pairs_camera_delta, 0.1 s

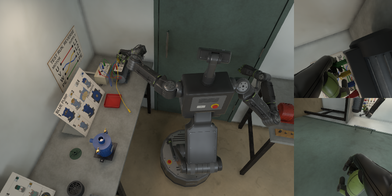R 768 -225 1722, 28 -38 88, -95 -22 20, 8, tips 17 31 106, 18 64 108, 7 43 74, -10 41 66, -22 39 59. L -239 -301 1802, -70 71 -4, 64 60 -47, 12, tips 18 -28 106, 17 -67 108, 6 -44 77, -10 -40 66, -21 -39 59. Base. Camera 2220, -3 -61 -80

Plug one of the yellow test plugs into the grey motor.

R: position x=-22 y=+18 z=+11 rotation rx=-3.9 ry=-3.6 rz=+1.9 grip=+1 thumb thumb_x=+0 thumb_y=+0 thumb_z=+0 index index_x=+0 index_y=+0 index_z=+0 middle middle_x=+0 middle_y=+0 middle_z=+0 ring ring_x=+0 ring_y=+0 ring_z=-1 little little_x=+0 little_y=+0 little_z=+0 | L: position x=+24 y=-19 z=-3 rotation rx=+0.0 ry=+0.4 rz=+0.0 grip=-1 thumb thumb_x=+0 thumb_y=+0 thumb_z=+0 index index_x=+0 index_y=+1 index_z=+0 middle middle_x=+0 middle_y=+0 middle_z=-1 ring ring_x=+0 ring_y=+0 ring_z=+0 little little_x=+0 little_y=+0 little_z=+0 | base forward=+0 left=+0 turn_left=+0.0
